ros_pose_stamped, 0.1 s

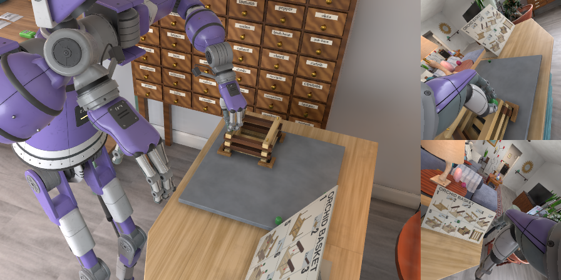R 491 -219 434, 0 0 -100, 100 0 0, 96, tips 15 -12 123, 21 106 124, 4 106 125, -13 107 122. L 310 341 119, 2 1 -100, -91 42 -1, 9, tips 15 -35 124, 24 -59 125, 6 -60 125, -10 -42 56. Base. Camera 882 -581 927, -45 64 -63, 81 59 3
right_pose: {position: {x: 0.4913, y: -0.2191, z: 0.4340}, orientation: {x: -0.707, y: -0.707, z: -0.001, w: 0.000}}
right_gripper: {position: 0.0960}
right_thumb: {thumb_x: 0.0149, thumb_y: -0.0120, thumb_z: 0.1231}
right_index: {index_x: 0.0211, index_y: 0.1056, index_z: 0.1242}
right_middle: {middle_x: 0.0039, middle_y: 0.1063, middle_z: 0.1253}
right_ring: {ring_x: -0.0126, ring_y: 0.1067, ring_z: 0.1216}
left_pose: {position: {x: 0.3099, y: 0.3415, z: 0.1193}, orientation: {x: -0.536, y: 0.844, z: 0.001, w: 0.009}}
left_gripper: {position: 0.0092}
left_thumb: {thumb_x: 0.0154, thumb_y: -0.0353, thumb_z: 0.1242}
left_index: {index_x: 0.0239, index_y: -0.0592, index_z: 0.1252}
left_middle: {middle_x: 0.0062, middle_y: -0.0597, middle_z: 0.1254}
left_ring: {ring_x: -0.0097, ring_y: -0.0423, ring_z: 0.0557}
base: {forward: 0.0000, left: 0.0000, turn_left: 0.000}

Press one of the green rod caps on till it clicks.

left_pose: {position: {x: 0.3099, y: 0.3415, z: 0.1112}, orientation: {x: -0.537, y: 0.844, z: 0.000, w: 0.010}}
left_gripper: {position: 0.0000}
left_thumb: {thumb_x: 0.0166, thumb_y: -0.0545, thumb_z: 0.1171}
left_index: {index_x: 0.0218, index_y: -0.0485, index_z: 0.1213}
left_middle: {middle_x: 0.0060, middle_y: -0.0488, middle_z: 0.1203}
left_ring: {ring_x: -0.0097, ring_y: -0.0424, ring_z: 0.0556}
base: {forward: 0.0000, left: 0.0001, turn_left: 0.000}
